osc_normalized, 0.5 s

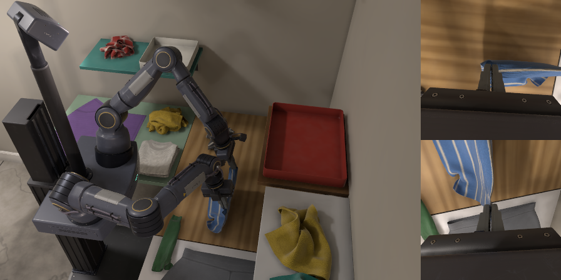R 562 -42 936, 26 -1 -97, 96 -5 26, 2. L 571 162 936, 33 -2 -95, -6 -100 0, 2. Base. Camera 681 -927 2154, -13 70 -70, 99 16 -2

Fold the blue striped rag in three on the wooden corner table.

[-0.152, 0.010, 0.309, -0.004, -0.023, 0.001, 0.92, -0.157, 0.011, 0.313, 0.006, -0.026, -0.001, 0.93, 0.000, 0.000, 0.000]
